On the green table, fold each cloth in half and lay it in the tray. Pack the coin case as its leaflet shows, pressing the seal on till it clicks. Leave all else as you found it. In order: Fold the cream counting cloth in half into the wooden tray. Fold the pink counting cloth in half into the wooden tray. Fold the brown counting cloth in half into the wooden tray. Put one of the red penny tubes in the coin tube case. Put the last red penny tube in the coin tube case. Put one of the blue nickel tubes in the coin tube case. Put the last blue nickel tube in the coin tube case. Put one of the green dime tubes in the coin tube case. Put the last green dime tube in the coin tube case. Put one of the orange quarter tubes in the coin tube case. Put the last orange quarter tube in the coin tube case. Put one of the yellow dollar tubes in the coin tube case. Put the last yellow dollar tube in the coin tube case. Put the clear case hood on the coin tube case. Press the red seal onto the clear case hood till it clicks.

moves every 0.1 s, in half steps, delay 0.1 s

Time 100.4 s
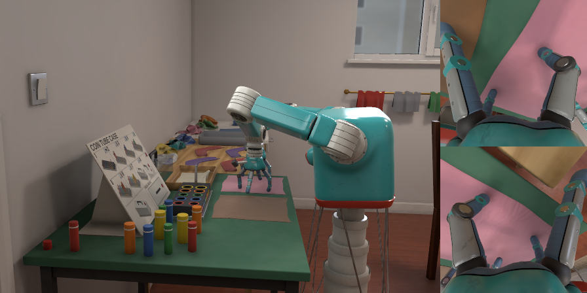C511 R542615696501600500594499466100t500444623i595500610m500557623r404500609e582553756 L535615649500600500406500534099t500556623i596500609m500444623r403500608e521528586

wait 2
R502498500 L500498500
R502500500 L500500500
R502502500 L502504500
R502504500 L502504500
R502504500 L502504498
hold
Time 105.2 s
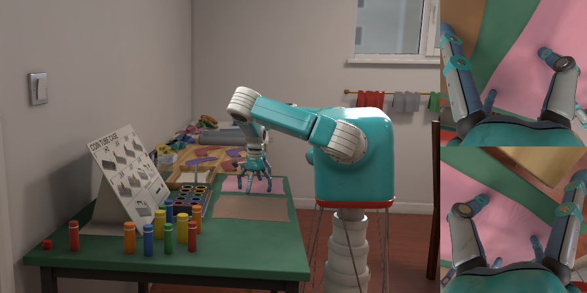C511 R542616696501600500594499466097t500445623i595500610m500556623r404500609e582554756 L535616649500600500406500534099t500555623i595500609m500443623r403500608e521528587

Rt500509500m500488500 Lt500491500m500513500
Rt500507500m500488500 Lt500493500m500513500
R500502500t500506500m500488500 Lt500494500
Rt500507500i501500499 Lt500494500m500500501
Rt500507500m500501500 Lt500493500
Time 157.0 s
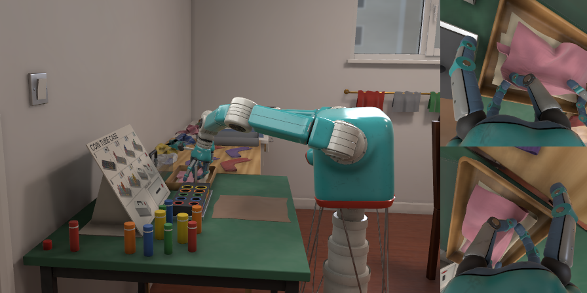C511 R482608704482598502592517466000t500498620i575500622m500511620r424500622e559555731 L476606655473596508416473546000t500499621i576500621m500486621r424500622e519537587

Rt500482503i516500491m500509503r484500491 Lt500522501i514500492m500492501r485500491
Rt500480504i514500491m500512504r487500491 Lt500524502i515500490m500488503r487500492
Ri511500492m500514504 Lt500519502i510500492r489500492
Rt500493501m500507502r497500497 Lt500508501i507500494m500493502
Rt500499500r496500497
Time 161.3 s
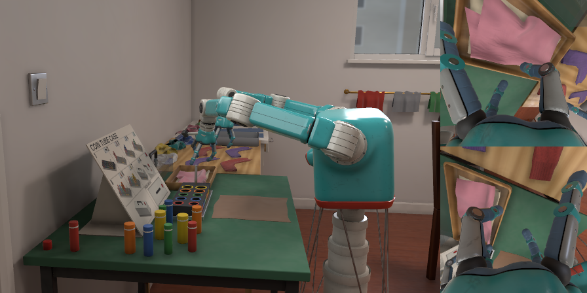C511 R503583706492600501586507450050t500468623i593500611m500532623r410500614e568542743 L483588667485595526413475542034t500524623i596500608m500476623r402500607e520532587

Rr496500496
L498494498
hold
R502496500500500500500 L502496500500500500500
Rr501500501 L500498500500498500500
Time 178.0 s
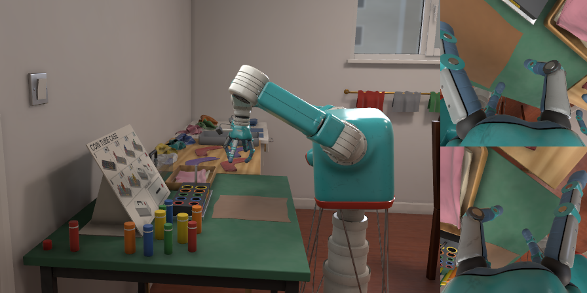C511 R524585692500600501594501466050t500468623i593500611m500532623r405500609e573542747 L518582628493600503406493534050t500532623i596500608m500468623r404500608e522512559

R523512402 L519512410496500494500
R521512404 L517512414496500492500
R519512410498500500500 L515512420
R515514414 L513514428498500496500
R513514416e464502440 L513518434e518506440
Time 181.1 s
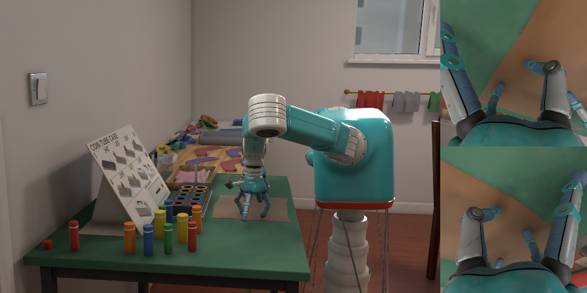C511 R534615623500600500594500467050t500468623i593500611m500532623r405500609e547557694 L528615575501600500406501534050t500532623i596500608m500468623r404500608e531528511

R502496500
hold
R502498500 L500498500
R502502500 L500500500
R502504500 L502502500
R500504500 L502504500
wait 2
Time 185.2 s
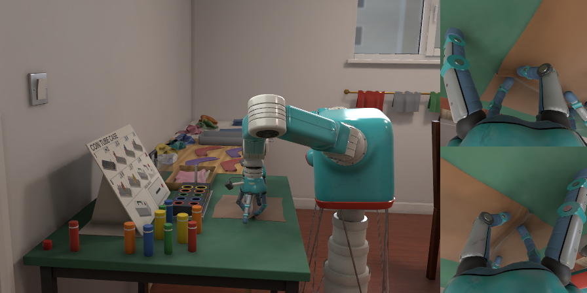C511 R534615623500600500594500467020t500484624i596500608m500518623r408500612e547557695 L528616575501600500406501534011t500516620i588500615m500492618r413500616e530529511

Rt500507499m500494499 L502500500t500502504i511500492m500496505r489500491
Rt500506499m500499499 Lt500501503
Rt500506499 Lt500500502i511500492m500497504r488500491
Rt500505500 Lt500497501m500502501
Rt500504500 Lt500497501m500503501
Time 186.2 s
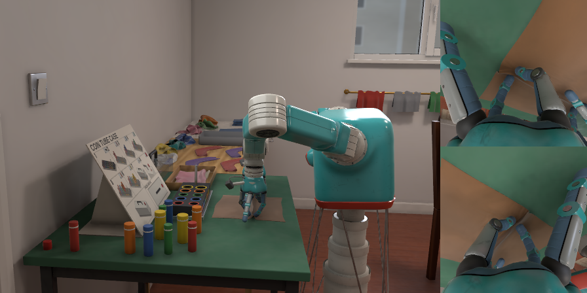C511 R534615623500600500594500467006t500496624i596500608m500515623r408500612e547557695 L528615575500600500406500534007t500513624i596500608m500492624r404500608e531529511

Rr504500503 Lt500495496i498500502m500511495r501500501
Ri495500504m500490495r505500504 Lt500492495i496500503m500515493r505500504
R502498500i494500504m500490495r506500504 Li495500504m500514492r507500505
Li495500504m500512493r506500505
R502494500t500511493i494500504m500484491r502500502 L502494498t500488493i495500504m500517489r505500504
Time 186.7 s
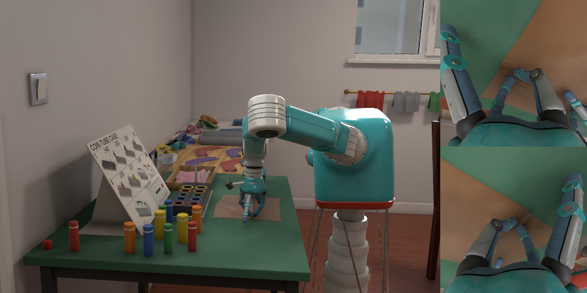C511 R534616623500600500594500467000t500498622i588500615m500512622r413500616e547557695 L528616575500600500406500534000t500509623i593500611m500496622r408500612e530529511

R502480500t500517487i494500503m500475483r503500502 L502482498t500481488i495500504m500526480r506500504
R500466498t500519485i494500503m500473480r504500502 L502468500t500480485i494500504m500528476
R500452500i494500503r503500501 L502454502i494500504r505500503
R500446506r502500501 L502446506t500479485i494500503r506500503
R500444514500502500500i497500502r503500502 L500444514i494500503r506500503
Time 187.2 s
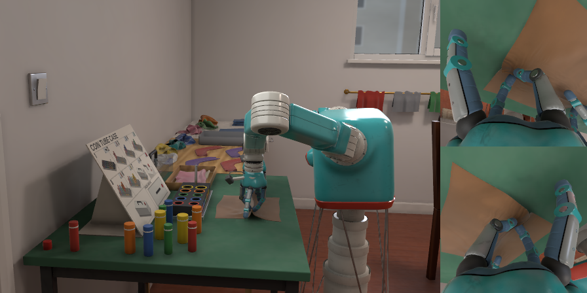C511 R534610623500600500594500467000t500499622i579500620m500512622r419500619e547554695 L528610575500600500406500534000t500509623i585500617m500496622r416500617e533526510

R498444522i497500502r505500502 L498446524i494500503r506500503
R496448528i498500501r503500501 L496448530r505500503
R496450532 L496448532i496500502r504500502
R496450532r502500501 L498450532i496500502e494472528
R496452532 L496452532e496470528
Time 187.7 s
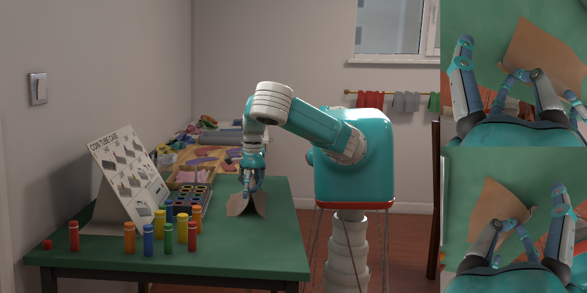C511 R533597628500600500594500466000t500499622i576500622m500512622r423500621e548547700 L527597581501600500406500534000t500509622i579500620m500496622r423500621e533520513

R494454532 L496454534
R494456534 L494456534
R494454536 L494456536
R494456540 L494458538
R492458540 L494460542
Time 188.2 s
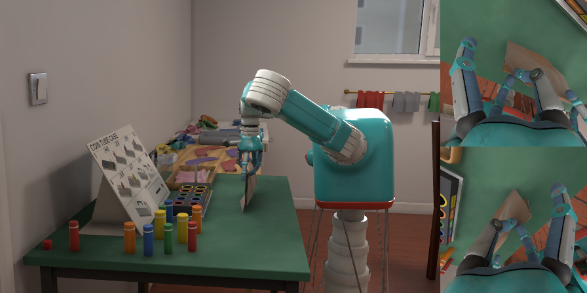C511 R531584639500600500594500466000t500499622i575500622m500512622r425500622e550541708 L526584591501600500406501534000t500509622i575500622m500496622r425500622e531514521

R492464538 L492464540
R492470532 L494470532
R496478524 L496478522
L500488510
hold
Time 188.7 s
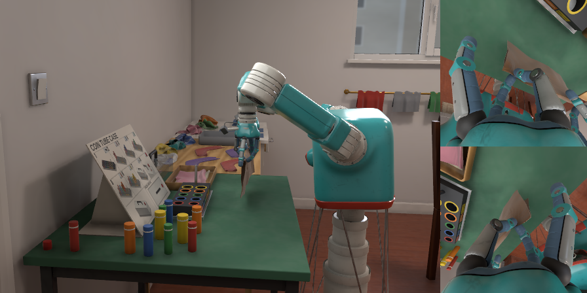C511 R529575648500600500594500466000t500499622i575500622m500512622r425500622e553537715 L524575600501600500406501534000t500509622i575500622m500496622r425500622e529510529

hold
hold
hold
hold
L502500500
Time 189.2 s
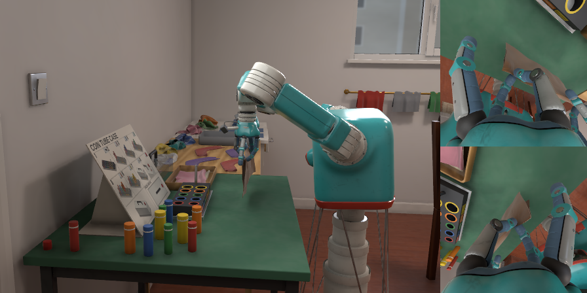C511 R529575648500600500594500466000t500499622i575500622m500512622r425500622e553537715 L524575601501600500406501534000t500509622i575500622m500496622r425500622e529510530

R502496500
hold
hold
hold
hold
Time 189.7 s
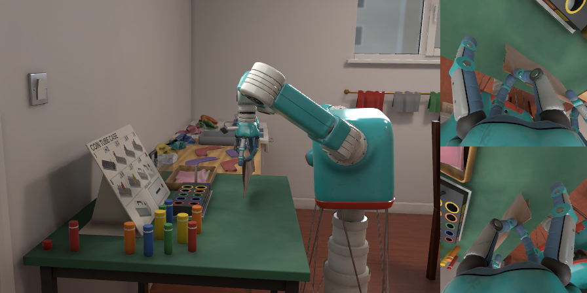C511 R529575648500600500594500466000t500499622i575500622m500512622r425500622e553537715 L524576601501600500406501534000t500509622i575500622m500496622r425500622e529510530

R500498516500500502500e506494514 L502496516500500502500
R500496534 L502496534
R498494554500500504500 L500494554500500504500
R495494564500500504500 L497492564
R491494568500500504500e526496552 L495492568502500504500
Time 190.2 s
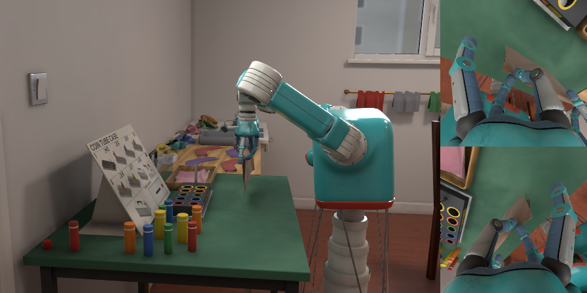C511 R528575655499600500594501466000t500499622i575500622m500512622r425500622e555536721 L524575607499600500406499534000t500509622i575500622m500496622r425500622e527509537

R489494568500500504500e532480550 L493494566502500506500
R487494566502500504500e534482548 L489494564e495494564
R485494564502500504500 L485494564502502504500
R481494562500500504500 L483492562502502504500
R479494562500500506500 L482494560502500506500
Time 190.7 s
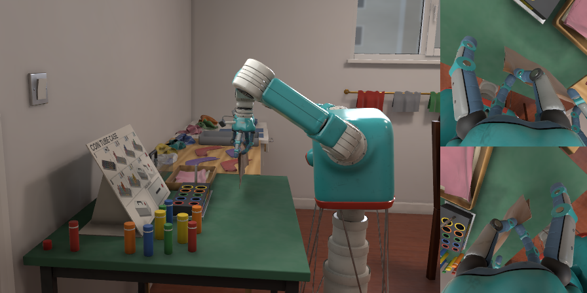C511 R525574673495600501594505466000t500499622i575500622m500512622r425500622e563534734 L520574625495600501406495534000t500509622i575500622m500496622r425500622e525507554

R478494560502500506500 L480494560502500506500
R476494560502500508500 L476494560502500508500
R473494562502500510500 L472494560504500510500
R473494564502500512500 L471494562504500512500
R468492560502500514500 L466494558504500514500
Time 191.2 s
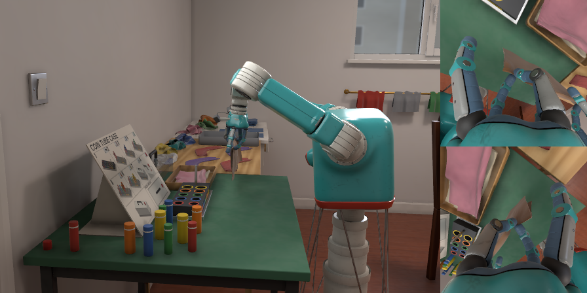C511 R517573690489599501593511466000t500499622i575500622m500512622r425500622e570536743 L514573642489599503407489534000t500509622i575500622m500496622r425500622e525509570

R460492552500500516500 L462494550504500514500
R452494536500500514500 L454494536504502514500
R448494520502500510500 L446496520504504514500
R442496510502500508500e478498478 L440496510504504512500
R436494507502500508500e474496472 L436496507502504512500
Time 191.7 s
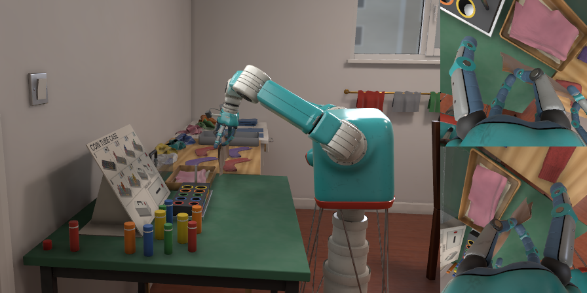C511 R505572702477597502592522466000t500499622i575500622m500512622r425500622e572537746 L501572654477597506409477535000t500509623i575500622m500496622r425500622e526512580

R436496505502500508500 L436496505502506512500
R434496503500500508500 L434496503502506512500
R434496503500500508500 L434498503502506512500
R434496503502500508500 L434498505502506512500
R436500505502500510500 L436500505500506512500
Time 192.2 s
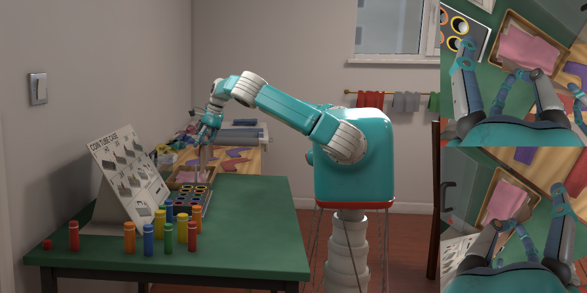C511 R487572703471596502590528466000t500499622i575500622m500511621r425500622e564538737 L483572656468594509414467539000t500509623i575500622m500497622r425500622e524517583

R438504505500500510500 L436502505500506512500
R438508507500500510500 L436506505502506512500
R440508504502500510500 L440510504502506512500
R450508504502500508500 L450508504502506512500
R464506504502500506500 L464506504500504508500
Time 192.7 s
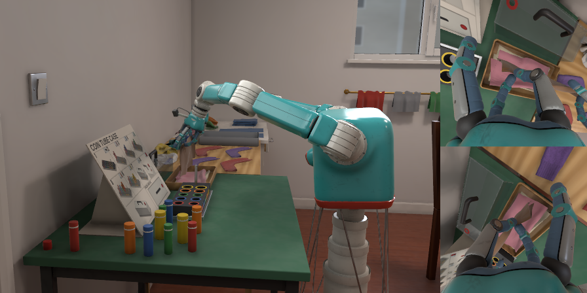C511 R469574704463593503587536467000t500499622i575500622m500511621r425500622e556539725 L465574657459590512420458543000t500509623i575500622m500497622r425500622e523524588

R482500502 L480500502
L496498500500500502500
R502496500
hold
hold
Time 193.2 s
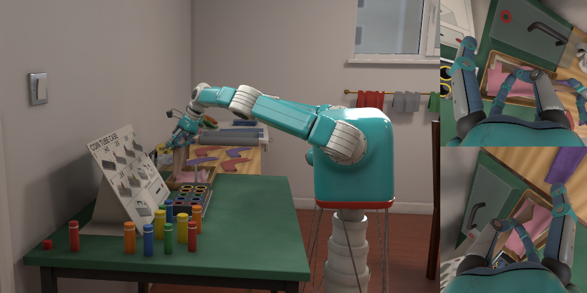C511 R464575705461592504586538467000t500499622i575500622m500511621r425500622e554540720 L460575657456589513423455545000t500509623i575500622m500497622r425500622e523527590

hold
hold
hold
hold
hold
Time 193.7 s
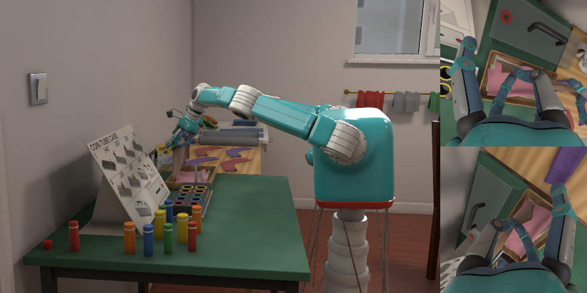C511 R464575705461592504586538467000t500499622i575500622m500511621r425500622e554540720 L460575657456589513423455545000t500509623i575500622m500497622r425500622e523527590

hold
hold
hold
hold
hold
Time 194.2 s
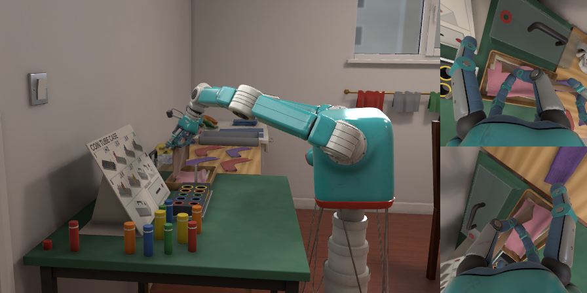C511 R464575705461592504586538467000t500499622i575500622m500511621r425500622e554540720 L460575657456589513423455545000t500509623i575500622m500497622r425500622e523527590

hold
hold
hold
hold
hold
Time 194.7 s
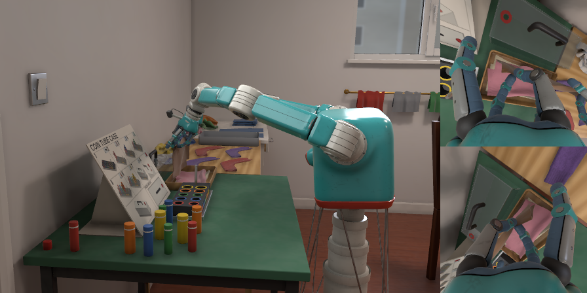C511 R464575705461592504586538467000t500499622i575500622m500511621r425500622e554540720 L460575657456589513423455545000t500509623i575500622m500497622r425500622e523527590

hold
hold
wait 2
R494500500498500502500 L498500498500500502500
R488504500 L494506498
R484510498500500504500 L490512498502500504500
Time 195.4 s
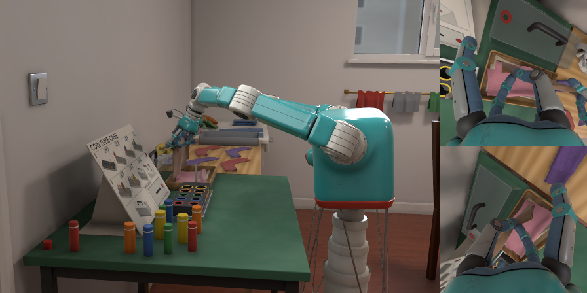C511 R463575705460592503586538467000t500499622i575500622m500511621r425500622e554540720 L460575657455588513423455545000t500509623i575500622m500497622r425500622e523527590

R482512498502500506500 L490516498
R486516500500500506500 L494516498502500504500
R490516500500500506500 L496518498502500506500
R496518500 L498518498
R498520498500500504500 L500520500
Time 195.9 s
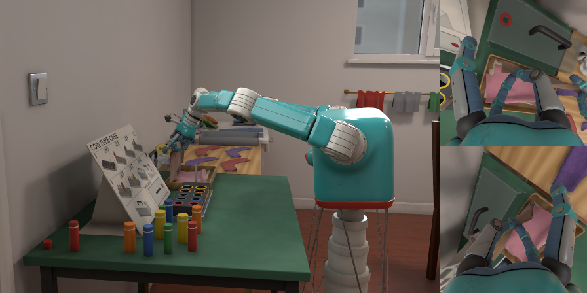C511 R459579705457590503585541467000t500499622i575500622m500511621r425500622e552543717 L457580657453587514424452544000t500509623i575500622m500497622r425500622e521529589

R500524498 L502522500500500502500
R502524502500500504500 L502522500502500504500
R502520500 L502516500
R502514500 L502512500500500502500
L502506500
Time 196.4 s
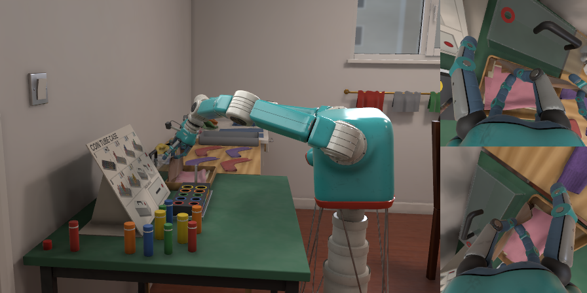C511 R458587705454589503583544467000t500499622i575500622m500511621r425500622e553547720 L457586657450585515426449543000t500509623i575500622m500497621r425500622e520531588

R502500500
hold
hold
hold
hold
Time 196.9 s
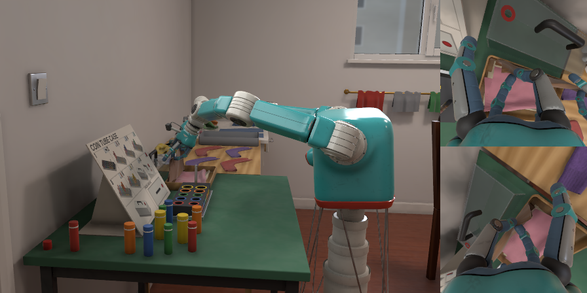C511 R458588705454589503583544467000t500499622i575500622m500511621r425500622e553548720 L457588657450585515426449544000t500509623i575500622m500497621r425500622e520532588

hold
hold
hold
hold
hold
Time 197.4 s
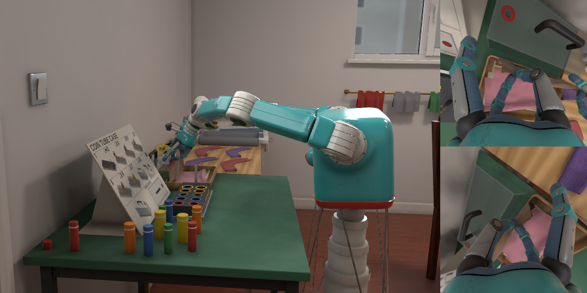C511 R458588705454589503583544467000t500499622i575500622m500511621r425500622e553548720 L457588657450585515426449544000t500509623i575500622m500497621r425500622e520532588

R506500500 L506502498
R512506498 L512506498500500498500
R520512500502500498500 L516512498
R524514498502500496500 L520516498498500496500
R526514498500500496500 L522516496498500496500
R526516498500500494500 L522514498498500494500
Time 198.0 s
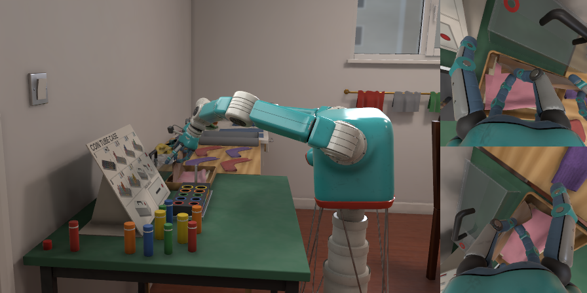C511 R462590705456590504584543467000t500499622i575500622m500511621r425500622e555549724 L460591657451586514425450544000t500509623i575500622m500497621r425500622e520532587

R524516498500500494500 L522514498498500494500
R524516498500500494500 L522516498498500494500
R526518498500500494500 L522514498500500494500
R526516500498500494500 L522514500500500494500
R526516498498500494500 L522514498498500494500e502498500
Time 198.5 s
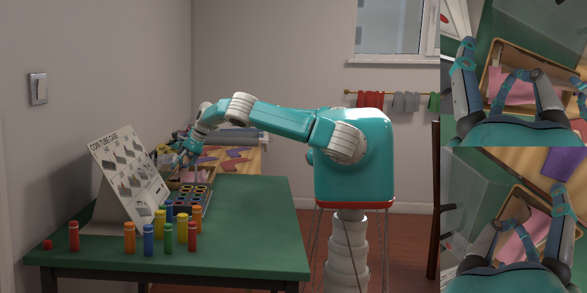C511 R468596704460592504586539467000t500499622i575500622m500511621r425500622e557552729 L465596656456589513422455545000t500509623i575500622m500497622r425500622e519532586

R526516498500500494500 L524514498498500494500
R526516498500500492500 L524512500498500494500
R524512498500500494500e508498512 L524512498498500494500
R526514498500500494500 L524514498498500494500
R526514498498500494500 L524512498498500494500
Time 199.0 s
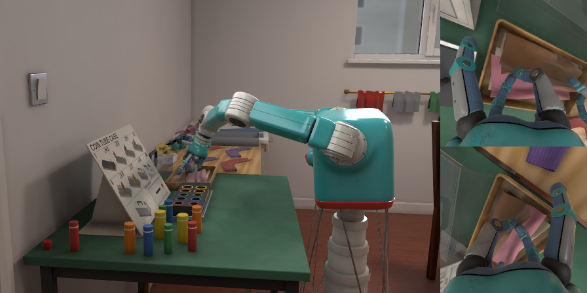C511 R474601704466594503588533467000t500499622i575500622m500511621r425500622e559553732 L471600656461591512420460545000t500509623i575500622m500497622r425500622e519532586

R526514498498500494500 L524512498498502494500
R526512498500500494500 L524510498498500494500
R524510496500500494500 L520508496
R518506498500500496500 L516506498500500496500
R510502500
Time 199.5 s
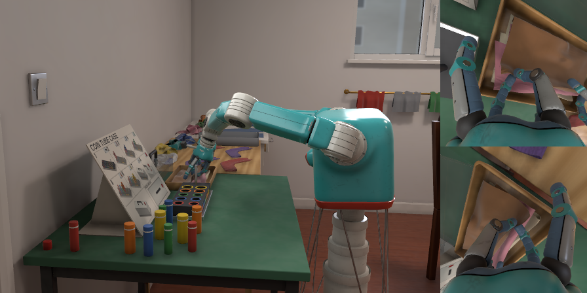C511 R482605703471596503590528466000t500499622i575500622m500511621r425500622e562555736 L477604655466594510418465546000t500509623i575500622m500497622r425500622e519533585

L504498500
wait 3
Lt500480486m500527478
Rt500510491i505500497m500481487r494500497 Lt500487491i505500498m500518486r494500497
Rt500493498i514500492m500497497r487500493 Lt500501497i514500492m500498497r488500494
Rt500482501i515500491m500509501r480500487 Lt500511500i516500491m500483501r484500491
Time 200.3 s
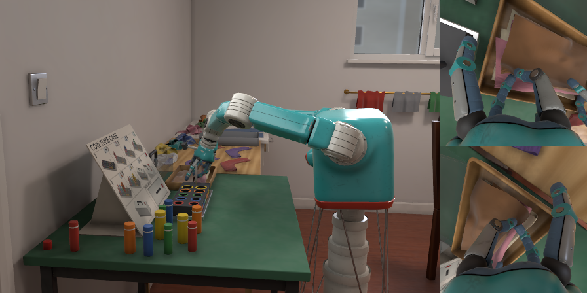C511 R483606703472596503590527466000t500498622i576500621m500511621r424500622e562555736 L478605655467594510418466546000t500509623i576500621m500497622r424500622e519533585

Rt500480502i512500492m500513503 Lt500513501i514500491m500480502r487500491
Ri509500494 Li510500492r492500494
Rt500494501i506500495m500506502 Lt500505501m500491502r494500495
Ri505500496r498500498 Lm500497501r495500496
Li502500498
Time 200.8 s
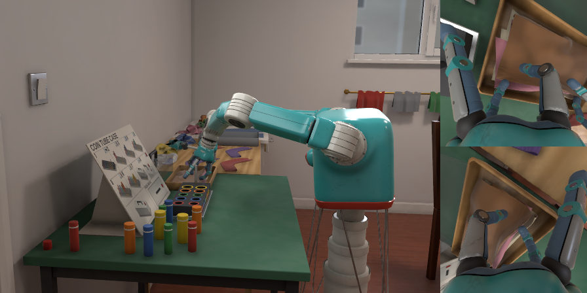C511 R483606703472596503590527466030t500478623i595500610m500521623r405500610e562555736 L478605655467594510418466546030t500522623i593500611m500478623r407500611e519533585

Ri503500497 Lt500499500i502500498
Li502500498m500501500
Li502500498
Ri502500498 Li502500498
R502496500 L502494500i502500498
R502484502 L504486504
R504470506 L506474508
R508456508500500498500 L506460508498500500500i504500497
